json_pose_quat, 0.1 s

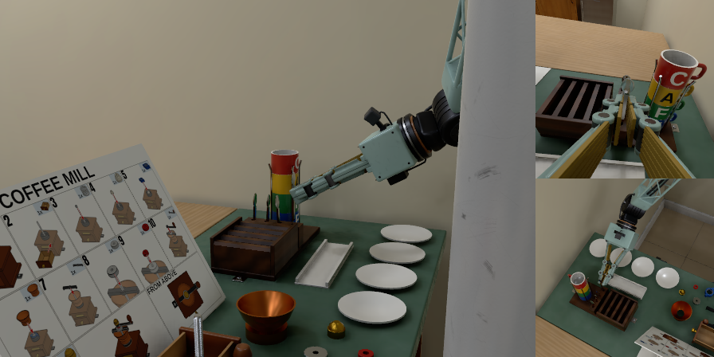R 958 315 128, 24 83 -50, 96 -28 0, 6. Base. Camera -204 278 454, 96 9 -25, 9 -100 -1
{"arm": {"position": [0.958, 0.315, 0.128], "rotation": [0.300, -0.692, -0.521, -0.399], "gripper": 0.006}, "base": [0.000, 0.000, 0.000]}

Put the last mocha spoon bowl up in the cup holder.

{"arm": {"position": [0.957, 0.314, 0.121], "gripper": 0.000}}
